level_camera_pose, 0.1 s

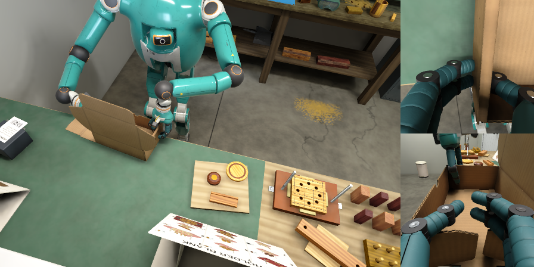R -318 880 727, 92 14 -36, -35 -9 -93, 8, tips 0 -13 145, 12 13 146, -12 11 146. L -105 921 677, -8 98 -16, -93 -1 38, 4, tips 0 24 144, 12 3 144, -12 3 144. Base. Camera 962, 6 80 60, 100 -7 0
R420720432592514464465491407008t500500500i500500500m500500500 L474730419492598484407499538004t500500500i500500500m500500500 B500500500

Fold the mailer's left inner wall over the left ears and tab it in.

R420724432592513463464490407011t500498501m500501501 L473732419492598484408499538000t500480493i500515491m500514492
